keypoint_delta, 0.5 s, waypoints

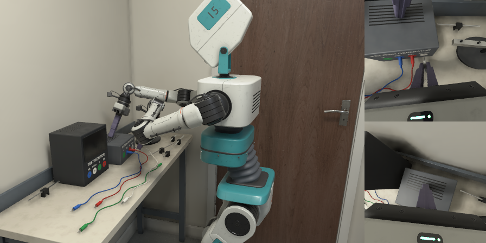R -367 444 1427, -34 89 -30, 3 33 94, 0. L -222 512 1447, -39 90 18, 19 -12 98, 10. Base. Camera 561, 0 25 97, 100 -1 0

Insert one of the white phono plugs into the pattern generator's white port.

R502509501502500498503503507 L482499503499502491502499510 B500500500
